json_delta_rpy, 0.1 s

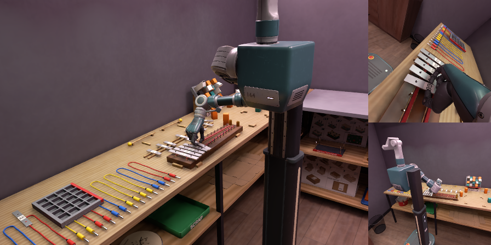R -26 -437 49, -1 7 -100, 98 17 0, 9, tips 18 30 107, 19 62 109, 7 45 62, -10 42 56, -22 42 51. Base. Camera 923 562 670, -62 -71 -34, -74 67 -6

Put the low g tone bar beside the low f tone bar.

{"arm": {"position": {"x": -0.5, "y": 0.1, "z": 2.8}, "rotation": {"roll": 1.0, "pitch": 0.3, "yaw": -0.4}, "grip": 0.00}}
